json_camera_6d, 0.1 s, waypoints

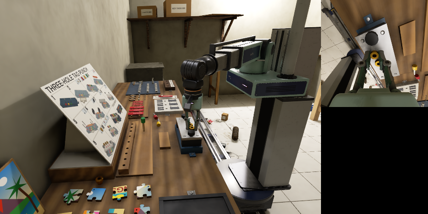R 128 76 748, 5 92 39, -95 -7 29, 20. Base. Camera 443, -3 -93 -37
{"arm": {"position": [0.128, 0.076, 0.748], "rotation": [-0.294, 0.387, -0.874, -0.954, -0.074, 0.289], "gripper": 0.020}, "base": [0.000, 0.000, 0.000]}

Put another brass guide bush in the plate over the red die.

{"arm": {"position": [0.128, 0.080, 0.749], "rotation": [-0.294, 0.387, -0.874, -0.954, -0.074, 0.289], "gripper": 0.031}, "base": [0.000, 0.000, 0.000]}
